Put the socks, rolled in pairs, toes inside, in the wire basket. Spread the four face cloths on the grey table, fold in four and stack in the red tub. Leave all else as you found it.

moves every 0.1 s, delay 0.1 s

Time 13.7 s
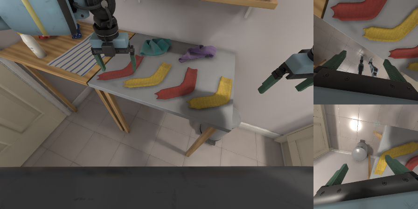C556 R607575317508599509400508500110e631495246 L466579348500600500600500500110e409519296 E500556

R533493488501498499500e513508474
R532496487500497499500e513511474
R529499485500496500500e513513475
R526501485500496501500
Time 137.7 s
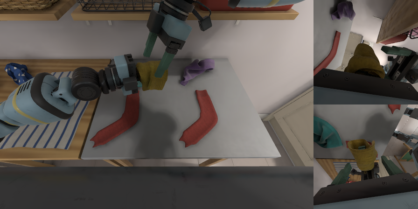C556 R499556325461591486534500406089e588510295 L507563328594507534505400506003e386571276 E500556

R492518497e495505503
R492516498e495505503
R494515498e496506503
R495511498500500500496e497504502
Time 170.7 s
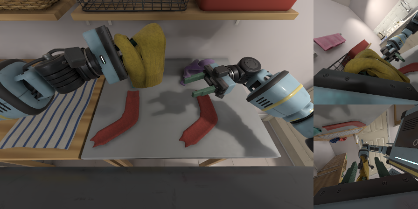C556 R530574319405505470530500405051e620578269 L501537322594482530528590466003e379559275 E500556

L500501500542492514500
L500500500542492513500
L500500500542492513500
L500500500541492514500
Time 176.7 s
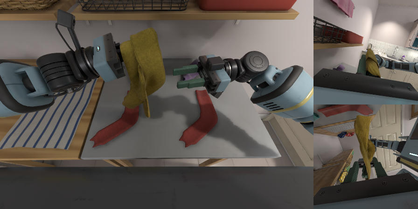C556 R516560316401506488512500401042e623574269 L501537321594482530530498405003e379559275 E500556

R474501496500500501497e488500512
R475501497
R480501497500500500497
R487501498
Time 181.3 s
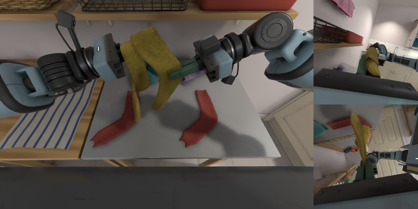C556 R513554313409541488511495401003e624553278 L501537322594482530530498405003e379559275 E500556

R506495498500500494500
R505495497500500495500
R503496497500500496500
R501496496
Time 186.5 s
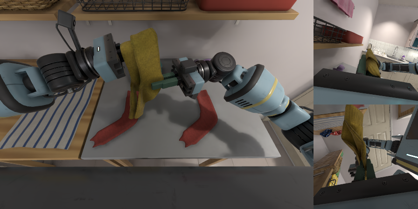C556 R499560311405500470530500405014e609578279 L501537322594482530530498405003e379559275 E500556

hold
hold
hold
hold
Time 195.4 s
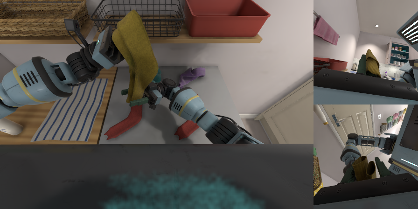C556 R475587319425463446558500419054e561599286 L493531332584447508510500400003e383565284 E500556

R500500500
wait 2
R501498500500500500491
R501496499500500500481
R501495498
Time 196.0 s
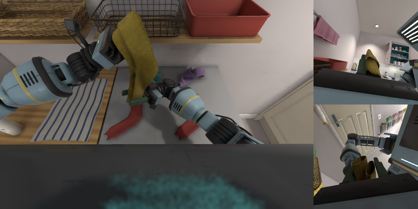C556 R476587319425463446558500419040e561599286 L493531332584447508510500400003e383565284 E500556

R502496498
hold
R500499500
hold
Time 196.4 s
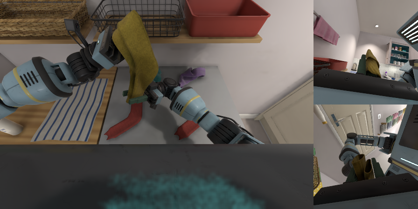C556 R476585318425463446559500419035e562600286 L493531332584447508510500400003e383565284 E500556

hold
hold
R500500500500500500465
hold
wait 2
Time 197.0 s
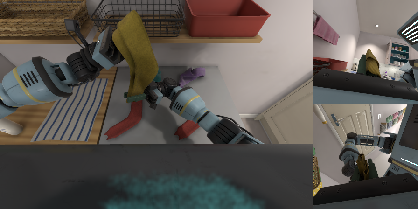C556 R476585318425463446559500419008e562600286 L493531332584447508510500400003e383565284 E500556

hold
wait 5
R501499499499500499500 L500501501
R501499498498500498500 L500502503500500501500
R501499498497500497500 L501502504500499502500
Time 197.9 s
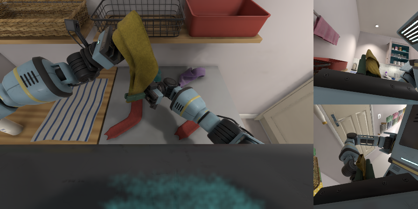C556 R476585318424463446558499419004e563600286 L493531332584447508510500400003e383565284 E500556

R501498497496500497500 L500502505
R502498496496500496500 L500503505499499502500
R502498496495500495500e505507493 L500504506499499502500
R502498496494500495500e504508492 L500505507499499502500
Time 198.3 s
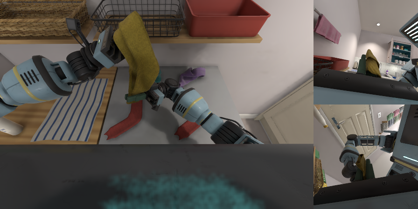C556 R477584317422465448558491419004e566601284 L494532334586450510511500401003e383564285 E500556

R502497496493500495500 L501506508499499503500
R502497496493500494500 L501506508500498503500
R503496495493499493500 L500505508500498503500
R503497494492499492500 L500506508499499503500
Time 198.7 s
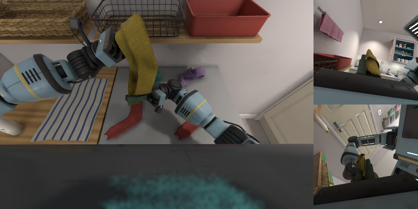C556 R478583315420466451557478421004e569604281 L494535338588453512514500401003e384563285 E500556

R503496495491500492500 L500507509499499504500
R503496495491500492500 L501508509499498504500
R503496495491500492500 L501507509500498504500
R503496495491500491500 L501508509499498504500
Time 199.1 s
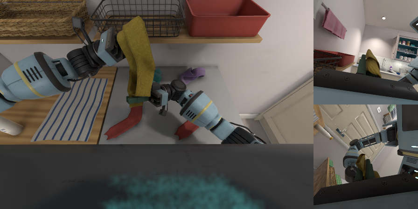C556 R479581312416470455554460426004e575605280 L494538342590458515516500401003e384561286 E500556

R503495495491500491500 L500508509499498504500
R503494496490500491500 L500508508499498504500e500493502
R504495496490499491500 L500509507499498504500e500491502
R504496496490499491500 L500509507500498504500e500492502
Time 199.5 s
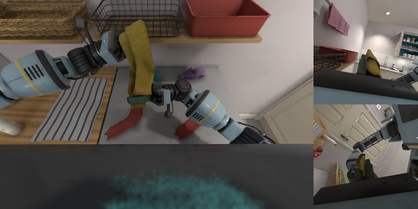C556 R480579310412475459547442433004e582604279 L494542345592464518519499402003e384559287 E500556

R503495497490500491500 L500509507499498504500e500494502
R503495497490500491500 L501509506499498504500
R504494498491500491500e516488506 L500508505499498504500
R504494499491500491500e515487507 L500509504499498505500
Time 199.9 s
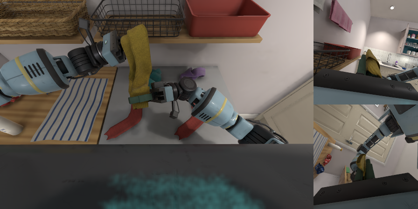C556 R482577309409481462538427443004e589600280 L494546348593470521522500402003e384556288 E500556

R504494500490500492500e513488506 L501509502499498504500
R503494500489500492500 L501510502499498504500
R503492501489501492500 L501511501499499505500e499491501
R504491502488502492500 L501512501499499505500e499488502
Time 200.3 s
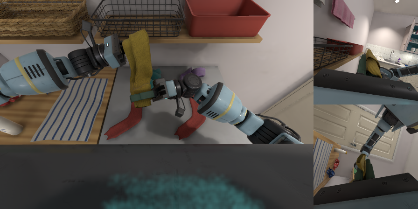C556 R483574309407487465528415456004e595595283 L494550349594477524524500403003e383555288 E500556

R505489502487502492500 L502513501499499505500e500493501
R505488502486502491500 L502515502498499506500
R505486503485502491500 L502514502498499506500
R505486503485502491500 L503516501498499506500
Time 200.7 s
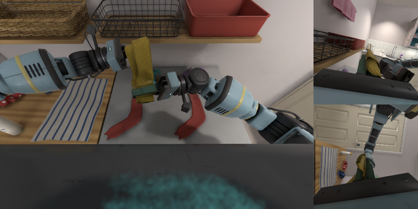C556 R485569310405493470515405474004e601588286 L495556350595485526526500403003e383552288 E500556

R505485503485502490500 L503517500498499506500e502491504
R505485503485502490500 L503517501498499506500
R505485503485502490500 L504517501498499507500
R505485503484502490500e508478506 L504516501499499507500
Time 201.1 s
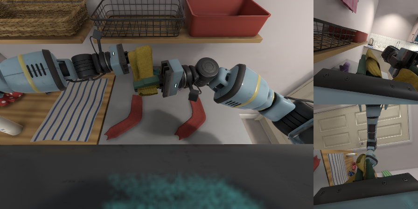C556 R487562311403500474501400497004e607578289 L496563350596495527527499404003e384549289 E500556

R505485504484502490500 L503516501499499506500
R505486504485502491500 L503516501498499506500
R504486504485502491500 L503515501498499506500
R504488504485502490500 L503515500498499505500
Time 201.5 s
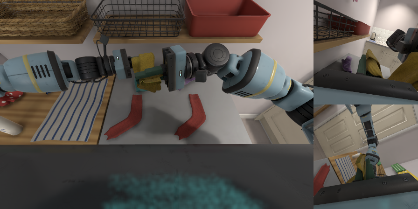C556 R490556312403508476487403521004e610567292 L498570351596504529529500404003e385547291 E500556

R503489504486502491500 L503514500498499505500e504494503
R503490503487502492500e502482503 L502513500499499505500e504492504
R502492504488502492500e500488503 L502510501499499505500
R502495504488502492500 L502512500498499505500
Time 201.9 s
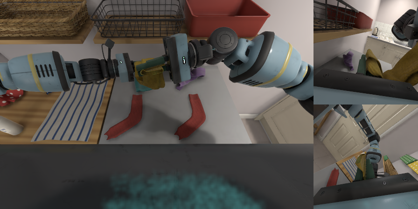C556 R491551314404515477476412541004e612557294 L499577351595512530530500405003e387545292 E500556

R501494505488503493500 L502507499499500504500
R501495506488504493500 L502509498499500504500
R501495506488504493500 L502509498499500504500
R501495507488504493500 L501509497498500504500
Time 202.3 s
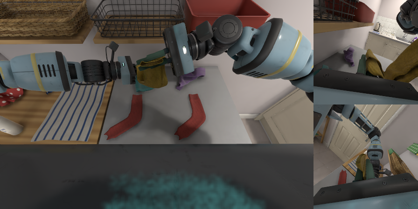C556 R492548316405521478470424558004e612551295 L500581350593519530531500405003e389543294 E500556

R501495508488504493500 L501508496498500504500
R501495509488504493500e496493503 L502509495499500504500
R500496509488504493500 L502509495499500504500
R500496510487504493500 L502509495499500504500
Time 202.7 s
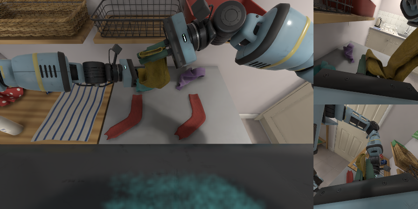C556 R492546320406527479467440573004e611546296 L501585349592525530531500405003e389542294 E500556

R501495510488504493500 L502507494499500504500
R501496510488504493500e495492504 L501507494499500504500
R501496510488504493500e493496504 L501508494499500504500
R500497509489503494500 L502508494498500504500
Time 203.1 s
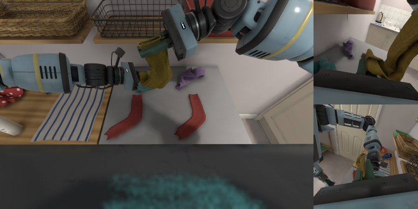C556 R492544324408533479466459584004e609541298 L501588346590531529531500405003e390540295 E500556

R500496509490503494500 L502506494499500503500
R501498510489504494500 L501508494499500503500
R501497509490504495500 L500506494499500503500
R501497508491503495500 L501505494499501503500
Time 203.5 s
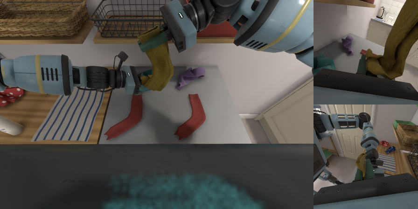C556 R493543329410537478468476592004e606539300 L502591344589536529531500405003e391540295 E500556

R501498508492503495500e493499504 L501505495499500503500
R500497508493502495500e492501504 L501504495499500502500
R500498507493502496500 L501504495499500502500
R500497506494502497500 L501503496
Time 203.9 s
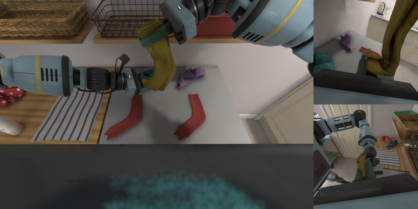C556 R493542332412540476470490595004e603537301 L502593341587540528531500405003e391538296 E500556

R500499505495502497500 L501504496500500502500
R500499504496501498500 L500503497
R501500503497501498500
L500501499499500500500
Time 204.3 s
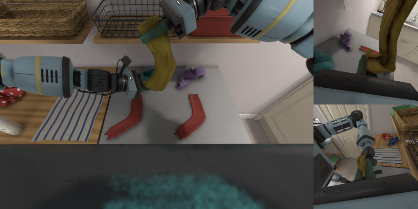C556 R493541334413542475472498596004e601535302 L502595340586542528531500405003e392538296 E500556

R500500501
hold
hold
hold
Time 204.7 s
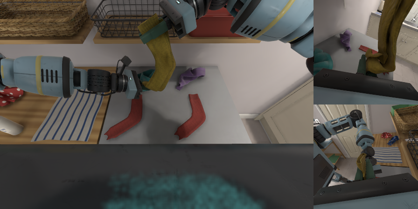C556 R493541335413542476472498596004e600535302 L502595339586542528531500405003e392538296 E500556

hold
L500503500
L499506500
L498509500
L497511501
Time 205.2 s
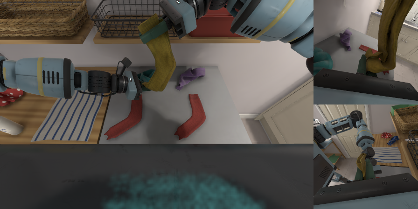C556 R493541335413542476472498596004e600535302 L502597339586542527530500405003e392539296 E500556

L498511500
L498510500500500500512
L498507500
L498505500500500500524
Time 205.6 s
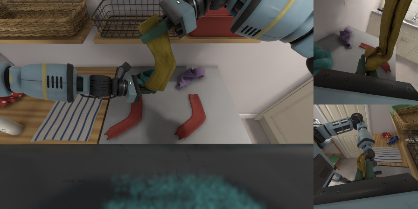C556 R493541335413542476472498596004e600535302 L501601340586542527530500405013e391543296 E500556

L499504500
L499504500500500500516
L499503501
L499502501
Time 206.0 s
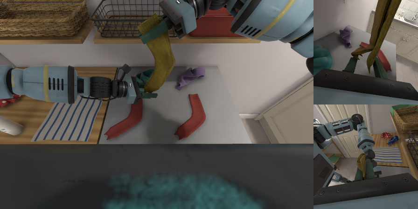C556 R493541335413542476472498596004e600535302 L501603339587542527530500405045e391545295 E500556

hold
hold
L500500499
hold
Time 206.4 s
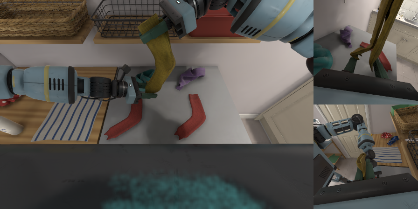C556 R493541335413542476472498596004e600535302 L500603340586542527530500405045e391545295 E500556

hold
hold
hold
hold
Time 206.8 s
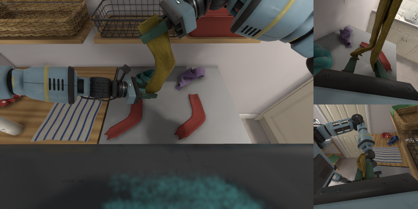C556 R493541335413542476472498596004e600535302 L500603339586542527530500405045e391545295 E500556

hold
hold
hold
L498501500500500500505
L496501500500500500511
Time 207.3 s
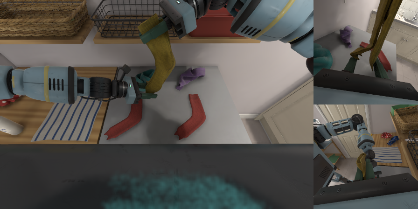C556 R493541335413542476472498596004e600535302 L500603339586542527530500405046e391545295 E500556

L494502501
L492503501500500500505
L491503500
L492503500500500500505
